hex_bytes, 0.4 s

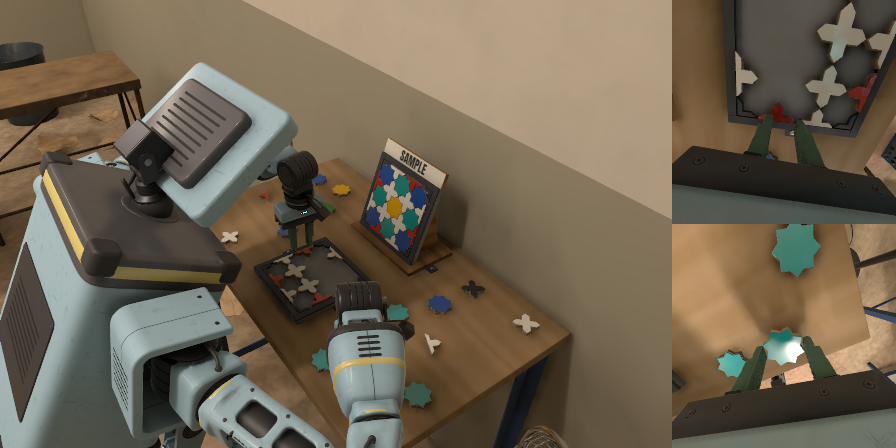R 36 831 610, 1 100 1, 34 0 -94, 51. L -87 828 1015, 0 100 0, -88 0 -48, 30. Base. Camera 878, 0 60 80, 100 0 0

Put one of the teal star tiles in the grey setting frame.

7CE3987D48127E3880937520A8F7E380C800D99BA4800800800
